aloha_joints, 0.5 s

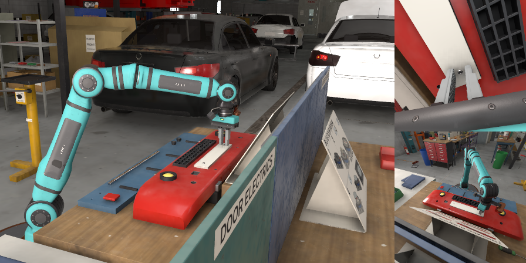R joints -34 17 82 0 80 -49, 698 427 86, 1 0 -100, -99 12 -1, 18. Camera 1330 -1112 619, -43 86 -28, 89 45 2
[-0.592, 0.291, 1.440, -0.005, 1.401, -0.861, 0.16]

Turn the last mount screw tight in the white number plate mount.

[-0.592, 0.291, 1.439, -0.001, 1.405, -2.164, 0.16]
